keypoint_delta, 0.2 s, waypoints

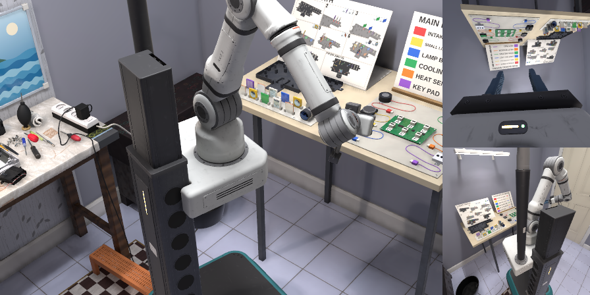R 300 865 1343, 39 40 83, -90 -5 44, 55. Base. Camera 1968, -4 57 82, 100 7 0

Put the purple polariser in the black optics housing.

R549504569437532522447532482 B500500500
